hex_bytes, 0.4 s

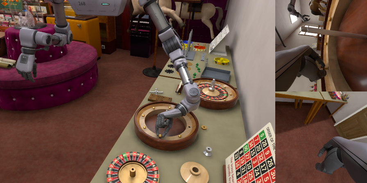R -563 456 890, -17 93 34, -7 33 -94, 10, tips 15 29 124, 22 64 126, 5 44 74, -11 40 66, -27 38 59. L 119 616 637, -29 67 -69, 96 23 -17, 2, tips 15 -34 124, 21 -57 125, 5 -45 65, -12 -42 58, -27 -39 53. Base. Camera 686, 1 51 86, 100 -2 0

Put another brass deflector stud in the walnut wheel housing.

800800800800800800E5C800800800800800800800800800800800800800800800818802817800800800FFF800800800800800800800800800800800800800800800800800800
